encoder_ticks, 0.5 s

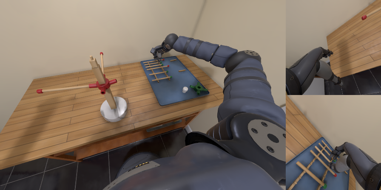R joints 89 61 -90 85 59 -53 31, 668 -408 109, 13 -17 -98, 99 2 13, 15, tips 15 31 124, 23 62 125, 6 62 125, -10 40 66, -21 39 60. L joints 75 105 -50 127 93 -74 26, 380 419 234, 0 0 -100, -100 0 0, 96, tips 15 12 123, 21 -106 124, 4 -106 125, -13 -107 122, -28 -104 102. Torso joints 600. Base. Camera 119 -32 505, 56 -26 -78, -42 -91 0
3055,2737,1024,3019,2719,1445,2403,15,15,31,124,23,62,125,6,62,125,-10,40,66,-21,39,60,2897,3248,1477,3497,3106,1211,2345,96,15,12,123,21,-106,124,4,-106,125,-13,-107,122,-28,-104,102,600,0,0,2048

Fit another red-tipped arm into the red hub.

2981,2739,1042,2951,2714,1537,2506,16,14,31,124,24,62,125,6,61,125,-10,40,66,-21,39,60,2897,3248,1477,3497,3106,1210,2345,96,15,12,123,21,-106,124,4,-106,125,-13,-107,122,-28,-104,102,600,0,0,2048
